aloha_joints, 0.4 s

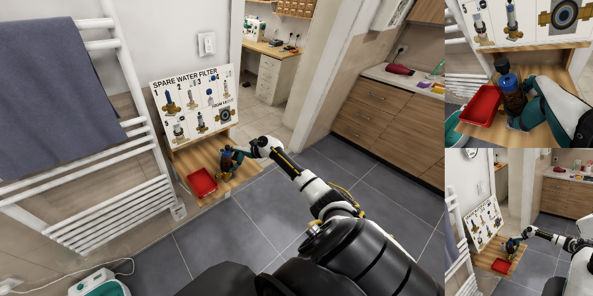R joints 8 46 84 89 -55 3, 489 -377 69, 5 70 -71, 100 -8 0, 54, tips 16 12 124, 24 80 125, 7 81 125, -10 42 56, -22 41 51. Torso joints 378. Base. Head -35 43. Camera 68 -52 684, 59 -41 -69, -57 -82 1
[0.148, 0.811, 1.462, 1.551, -0.963, 0.050, 0.56, 0.016, 0.012, 0.124, 0.024, 0.080, 0.125, 0.007, 0.081, 0.125, -0.010, 0.042, 0.056, -0.022, 0.041, 0.051, 0.378, 0.000, 0.000, 0.000, -0.603, 0.744]

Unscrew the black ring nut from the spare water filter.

[0.532, 0.691, 0.997, 1.550, -1.468, -0.422, 0.41, 0.015, 0.015, 0.124, 0.024, 0.079, 0.125, 0.007, 0.079, 0.125, -0.010, 0.042, 0.056, -0.021, 0.041, 0.052, 0.378, 0.000, 0.000, 0.000, -0.602, 0.744]
